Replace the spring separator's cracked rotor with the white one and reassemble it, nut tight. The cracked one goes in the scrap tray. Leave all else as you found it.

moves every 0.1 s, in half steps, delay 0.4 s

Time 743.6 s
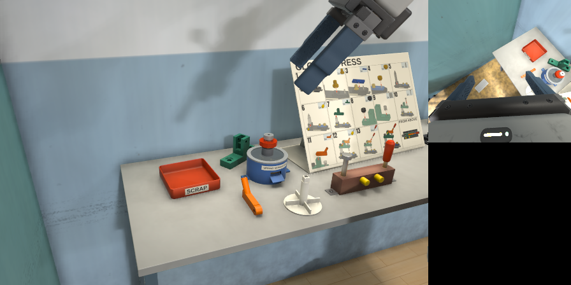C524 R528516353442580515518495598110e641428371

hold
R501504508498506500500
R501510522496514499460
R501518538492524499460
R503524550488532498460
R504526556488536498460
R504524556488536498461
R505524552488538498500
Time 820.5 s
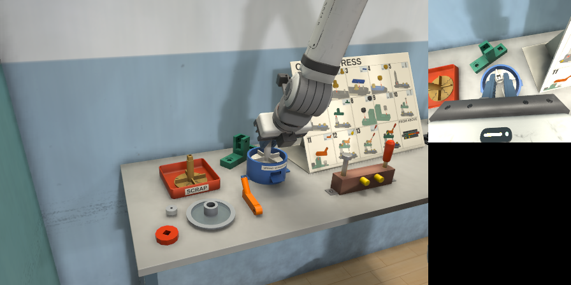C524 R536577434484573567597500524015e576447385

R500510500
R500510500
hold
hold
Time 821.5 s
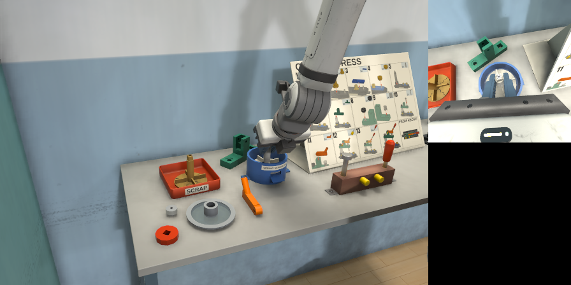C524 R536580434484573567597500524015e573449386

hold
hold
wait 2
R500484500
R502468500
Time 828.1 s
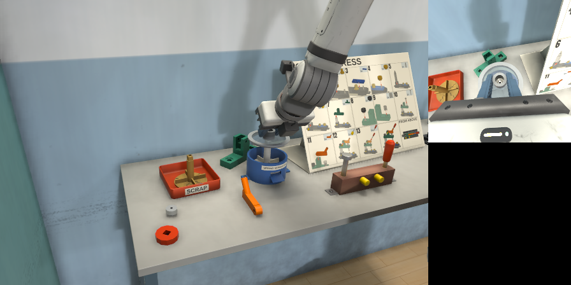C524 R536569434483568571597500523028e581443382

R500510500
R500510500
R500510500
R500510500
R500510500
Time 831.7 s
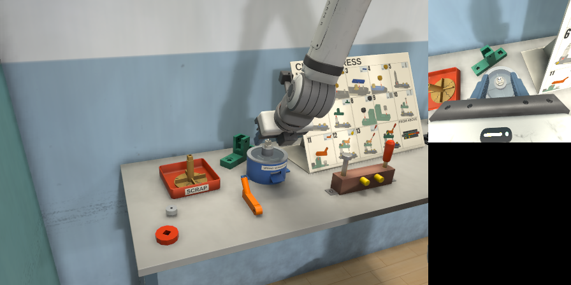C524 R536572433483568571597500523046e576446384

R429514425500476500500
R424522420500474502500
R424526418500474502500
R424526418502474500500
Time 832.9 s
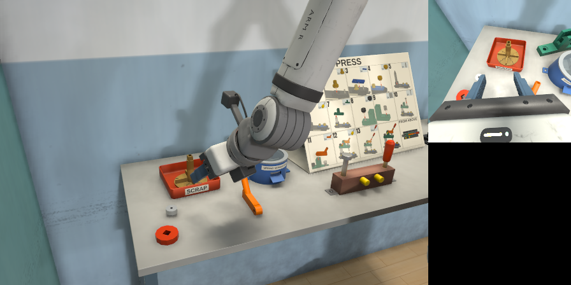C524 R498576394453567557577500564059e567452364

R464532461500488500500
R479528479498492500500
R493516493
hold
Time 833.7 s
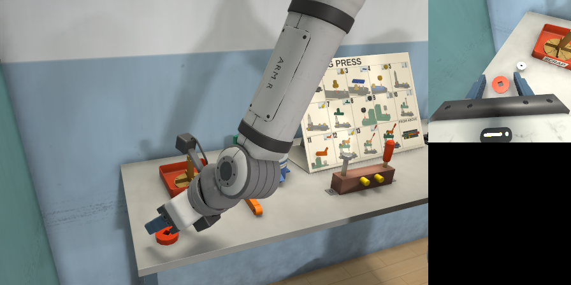C524 R479587374441567545561500579059e556465355

R500536498
R500530500500502500477
R500520500
hold
hold
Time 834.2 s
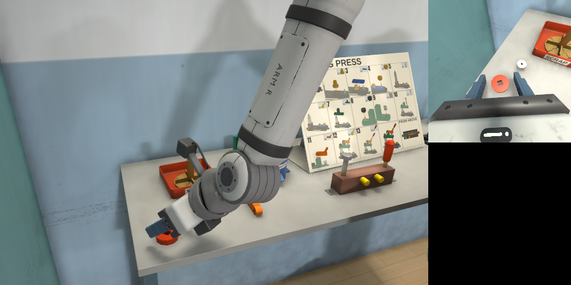C524 R479590374441567545561500579059e554467355

hold
R500500500
hold
R500500500500500500494
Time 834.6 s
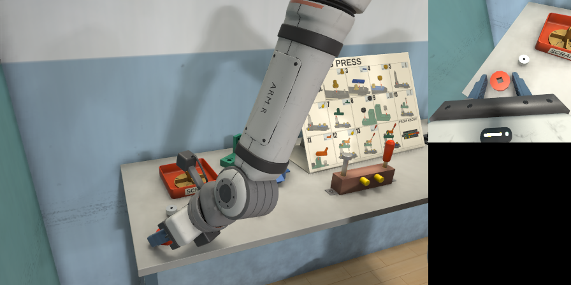C524 R479595374442567546562500579049e552471354

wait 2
R502484502
R507468507
R522454525500508500500
R541450547500516500500
R558450564500522500500
R570454577500524500500
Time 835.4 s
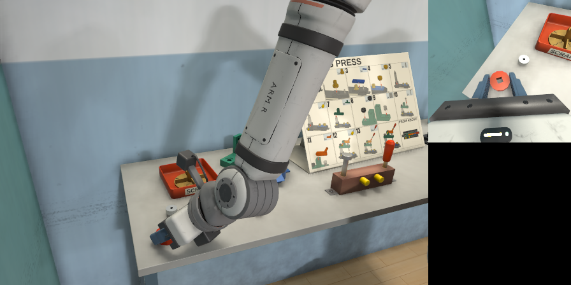C524 R479594374442567546562500579041e552470354

R574460582502526500500
R577462584502528500500
R577464584500530500500
R577462584500530500500
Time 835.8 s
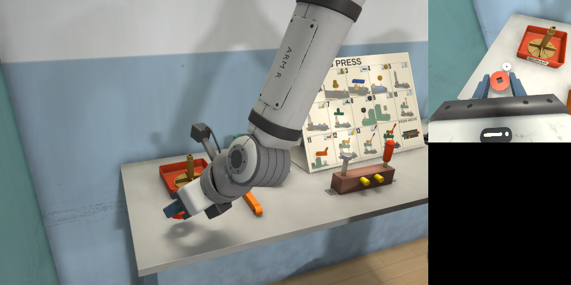C524 R487584382446567551569500573041e559461358

R577462584502528500500
R578464582502528498500
R578464582500528498500
R576464582500528500500
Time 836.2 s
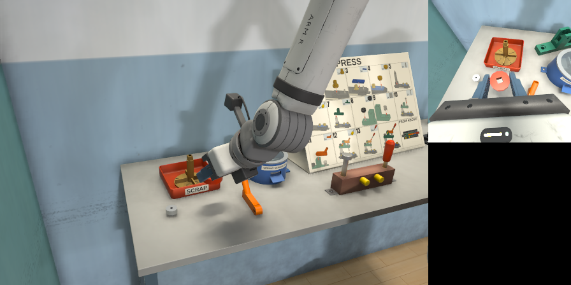C524 R503576399456567560581501558041e567452366

R574468580502528500500
R569478573502526500500
R555498557500520500500
R538516539500514500500
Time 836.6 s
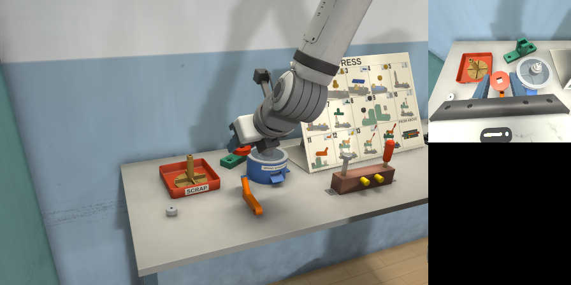C524 R519568416470567568591500541041e577444373

R519530519
R505530505
R500520500
hold
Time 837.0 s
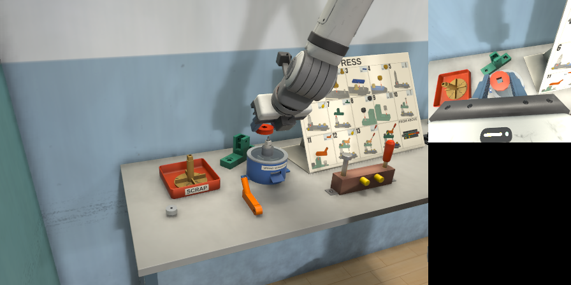C524 R533564431482567572597501524041e584441380

hold
hold
R500502500
R500506500
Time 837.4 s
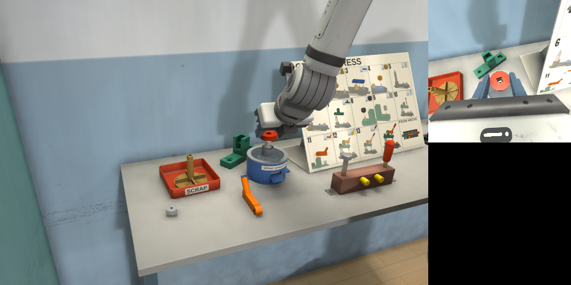C524 R536569434484567573598500522041e580444382

R500510500
R500510500
R500508500
R500508500
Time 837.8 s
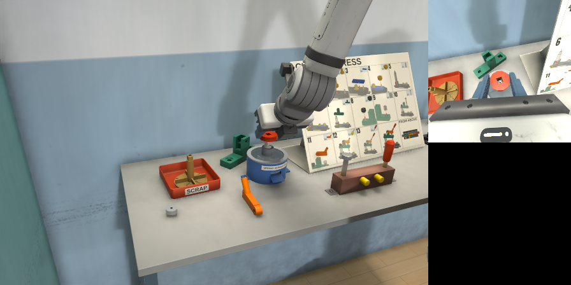C524 R536570434484567573598500522041e579444382

R500510500
R500510500
R500508500
hold
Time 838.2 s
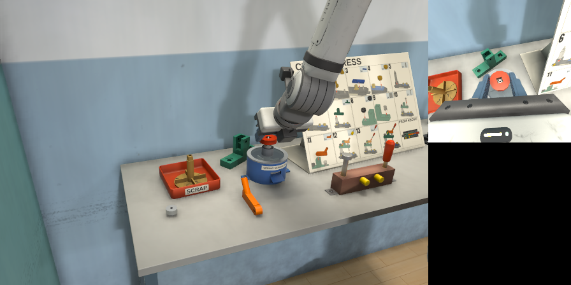C524 R536572434484567573598500522041e578445383

R500500500
hold
hold
hold
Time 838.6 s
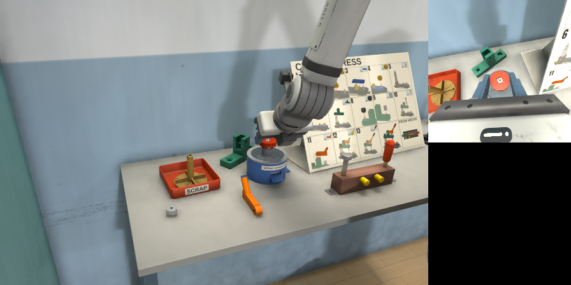C524 R536573434484567573598500522041e576447383

hold
hold
R500500500500500500518
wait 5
R502484500
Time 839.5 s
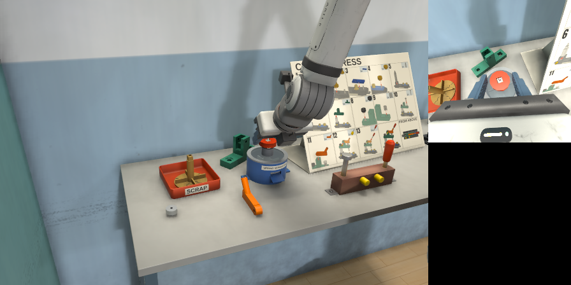C524 R536574434484567573598500522057e576447383

R500468498
R493460493498498498500
R480462485492498497478
R459476470483496492500
R439490452476492489500
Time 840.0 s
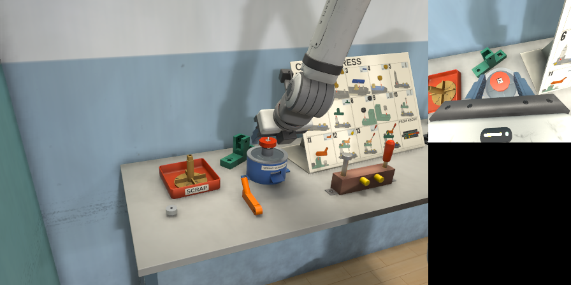C524 R536571434484567573598500522059e577446383

R423504440470488488500
R418512437466486489500
R418516437466486489500
R418516437466488487500
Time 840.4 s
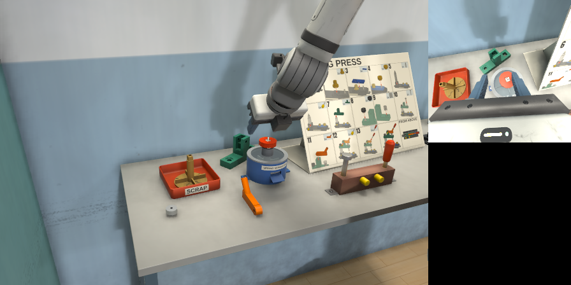C524 R530565429485573566597498524046e583441380

R420516437466488487500
R420516437466488487500
R422518434466488487500
R422522434466488487500
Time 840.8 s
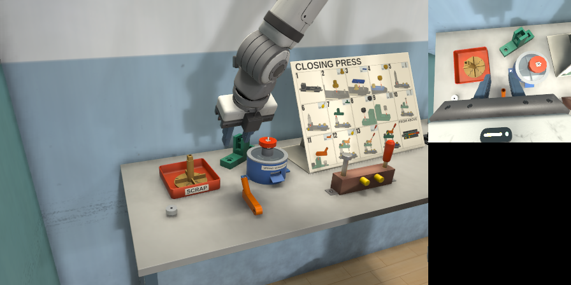C524 R513568416487588546594497533037e579443379

R424534438466488489500
R429546442468488488500
R447560455477490491500
R465566471485494494500
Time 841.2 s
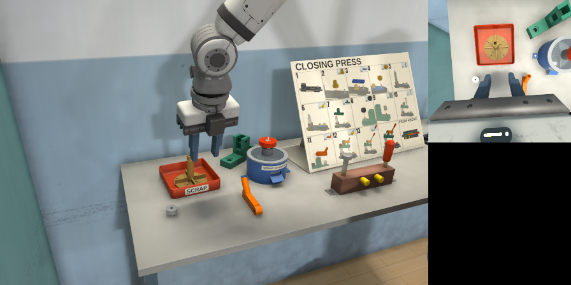C524 R496571403493597523591497541037e570450379

R486556486492498497500
R495540497
R500520500
hold
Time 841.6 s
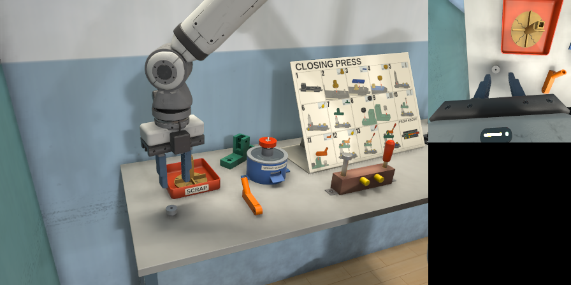C524 R482581392499600503587499549037e557463380

hold
hold
R500514500
R500530500
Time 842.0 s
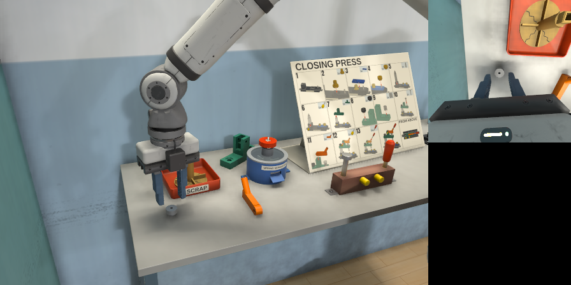C524 R481588391500600500587500549037e552470380

R500538500
R500532502500500500463
R500520500
R500508500
hold
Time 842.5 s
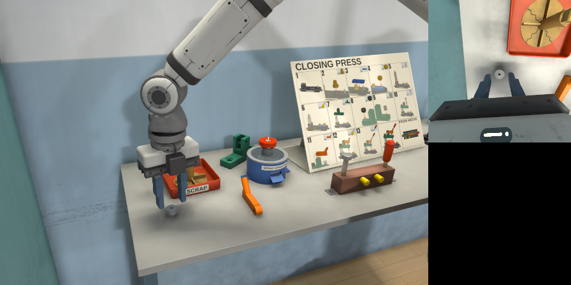C524 R481591391500600500587500549037e551472381

hold
R500500500
hold
hold
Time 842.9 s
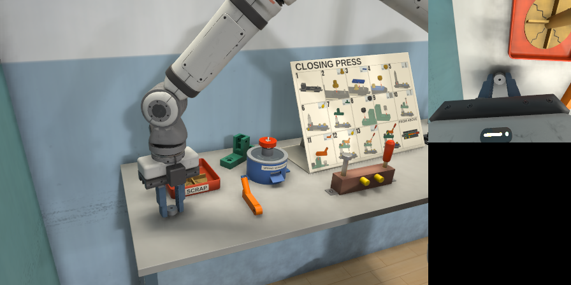C524 R481596391500600500587500549023e549474381

hold
R500484500
R505466503
R518444512500498500500
R534434525500496500500
R554434541500494500500
R572442554500492498500
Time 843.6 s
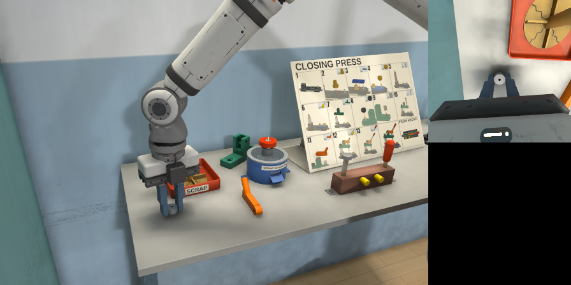C524 R481594391500600500587500549022e549474381

R582452561500490498500
R586460562500490498500
R586466564500490500500
R586466564500492500500
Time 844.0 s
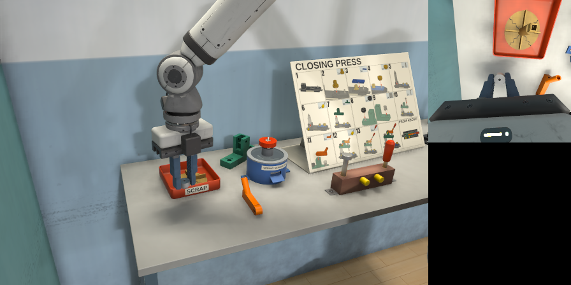C524 R490581397499600500585500552022e557463383

R586464564500492498500
R586464564502490498500
R586468564502490500500
R584472563502490500500
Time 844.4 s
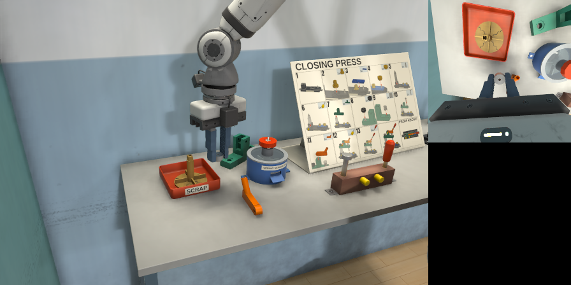C524 R507573410499600500581501558022e570452388

R575484556500492498500
R559498546500494498500
R535514529
R516524512502498500500
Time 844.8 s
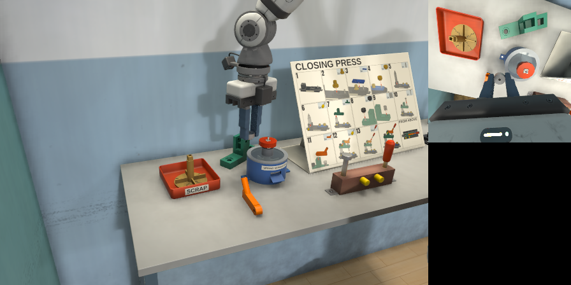C524 R526566424499600500577501563022e584443392

R502520502
hold
hold
hold
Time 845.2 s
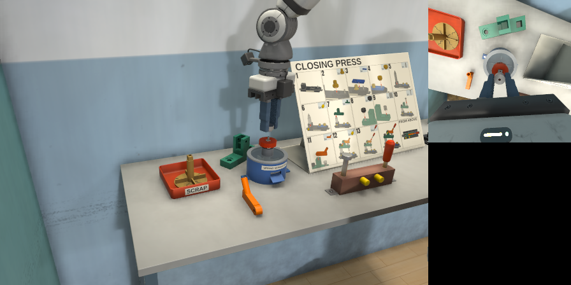C524 R536566432500600500575500566022e591441396

R500502500
R500504500
R500508500
R500510500
R500510500
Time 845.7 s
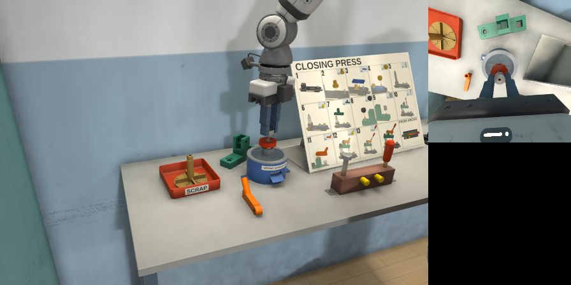C524 R536568432500600500575500566022e590442397

R500510500
R500508500
hold
hold
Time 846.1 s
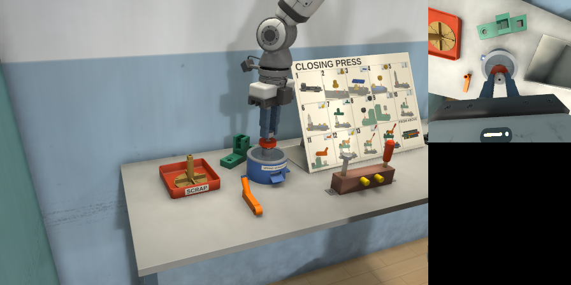C524 R536570432500600500575500566022e589442397

R500502500500528500500
R500502500500560500500
R500502500500588500500
R500502500498604500500
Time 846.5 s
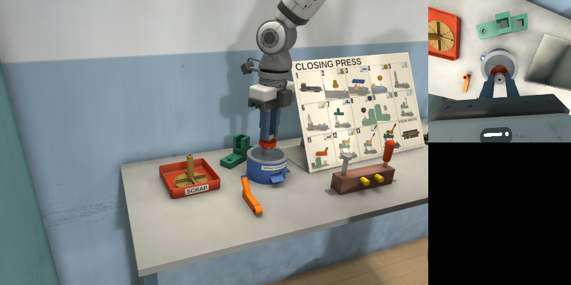C524 R536571432500600500575500566022e588443398

R500502500498614500500
R500502500500616500500
R500502500500616500500
R500502500498616502500
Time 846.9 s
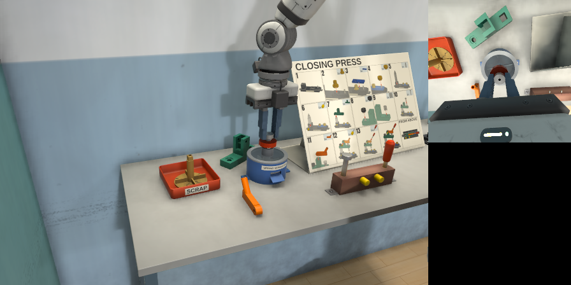C524 R536571432500600500597500526022e588443398

R500502500498616502500
R500502500500616500500
R500502500500616500500
R500502500498616502500
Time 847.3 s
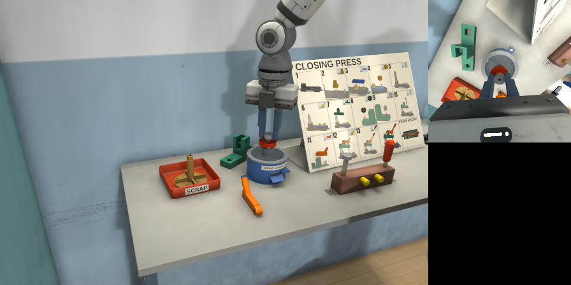C524 R536571432500600500584500446022e588443398

R500502500500616502500
R500502500500616500500
R500502500498614500500
R500502500498614502500
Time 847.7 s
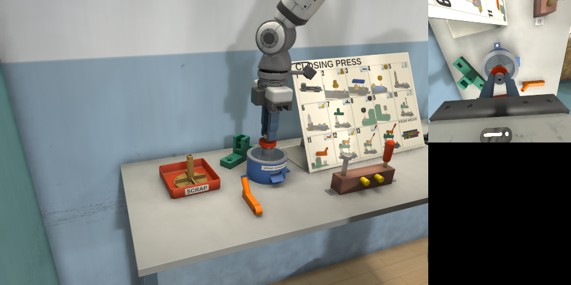C524 R536571432500600500517500401022e588443398

R500502500500616502500
R500502500500616502500
R500502500498616502500
R500502500498616502500
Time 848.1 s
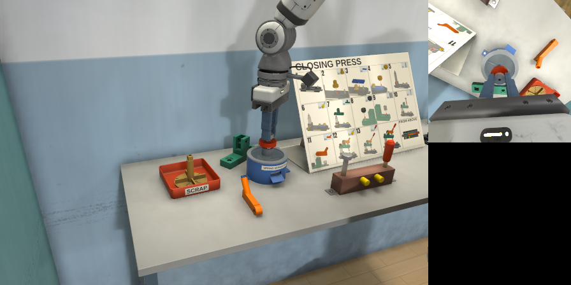C524 R536571432500600500439500421022e588443398

R500502500500616502500
R500502500500616502500
R500502500500616502500
R500502500500616502500
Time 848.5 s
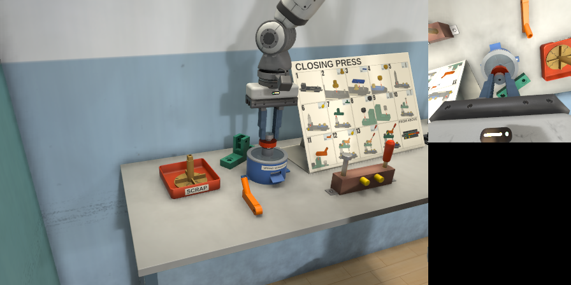C524 R536571432501600500400501492022e588443398

R500502500500616502500
R500502500500616502500
R500502500500616502500
R500502500500610502500
